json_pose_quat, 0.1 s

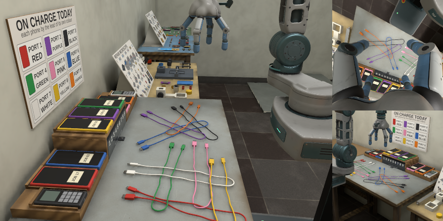R 418 -145 329, -1 0 -100, 29 96 0, 133, tips 0 -75 158, 77 0 158, 0 77 158, -77 0 158. Base. Camera 433 862 530, 11 -90 -42, -99 -12 0
{"arm": {"position": [0.418, -0.145, 0.329], "rotation": [0.004, -0.147, -0.989, 0.002], "gripper": 0.133, "thumb": [0.000, -0.075, 0.158], "index": [0.077, 0.000, 0.158], "middle": [0.000, 0.077, 0.158], "ring": [-0.077, 0.000, 0.158]}, "base": [0.000, 0.000, 0.000]}

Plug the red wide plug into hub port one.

{"arm": {"position": [0.444, -0.123, 0.299], "rotation": [-0.001, -0.224, -0.975, 0.000], "gripper": 0.115, "thumb": [0.000, -0.064, 0.158], "index": [0.065, 0.000, 0.158], "middle": [0.000, 0.066, 0.158], "ring": [-0.066, 0.000, 0.158]}}
